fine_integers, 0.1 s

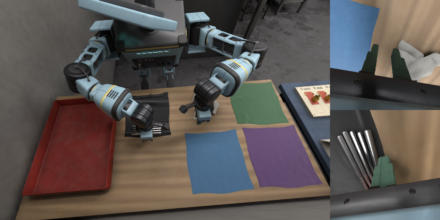R 577 -51 885, -1 0 -100, 100 -1 -1, 0. L 544 184 948, 0 0 -100, -100 0 0, 26. Base. Camera 862 28 1597, -51 1 -86, 8 100 -4
57731,-5110,88546,-22340,-22061,136,0,54428,18434,94801,-22185,22243,-86,2592,0,0,0

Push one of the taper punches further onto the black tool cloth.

57710,-5358,87366,-22375,-22095,-25,0,54420,18428,94814,-22181,22245,-77,2592,6,7,-3
